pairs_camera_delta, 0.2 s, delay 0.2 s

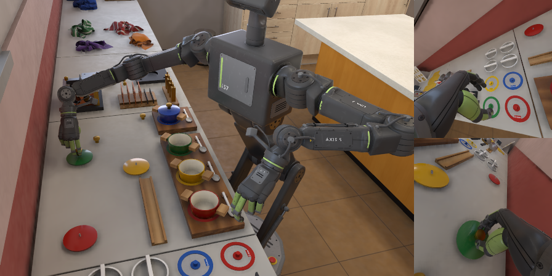R -520 49 1475, -3 83 56, 23 55 -80, 19, tips 16 29 124, 24 64 126, 6 62 125, -10 43 56, -22 42 51. L 109 192 984, -4 83 56, 73 -36 58, 52, tips 15 -13 124, 24 -81 126, 6 -80 125, -10 -40 66, -22 -39 60. Base. Camera 936, 4 -83 -56

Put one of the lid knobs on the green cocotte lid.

R: position x=+1 y=+1 z=+4 rotation rx=-0.9 ry=+31.0 rz=+22.1 grip=-15 thumb thumb_x=+3 thumb_y=+19 thumb_z=-6 index index_x=-3 index_y=-14 index_z=-5 middle middle_x=+0 middle_y=-5 middle_z=-2 ring ring_x=+0 ring_y=+0 ring_z=+0 little little_x=+1 little_y=-1 little_z=+1 | L: position x=+0 y=+0 z=+0 thumb thumb_x=+0 thumb_y=+0 thumb_z=+0 middle middle_x=+0 middle_y=+0 middle_z=+0 ring ring_x=+0 ring_y=+0 ring_z=+0 little little_x=+0 little_y=+0 little_z=+0 | base forward=+0 left=+0 turn_left=+0.0
